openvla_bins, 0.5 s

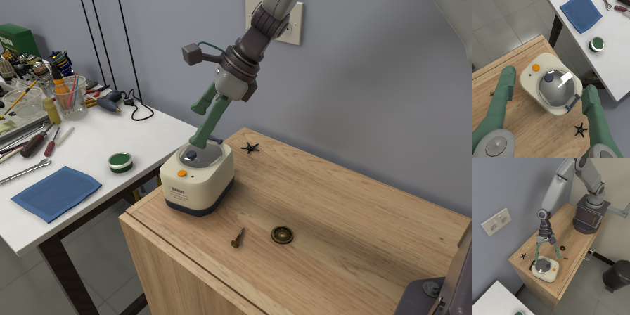R -68 -63 631, -55 69 47, -8 -61 79, 100. Camera 511, -3 -79 -61

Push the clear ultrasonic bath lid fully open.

117 154 146 128 129 129 95
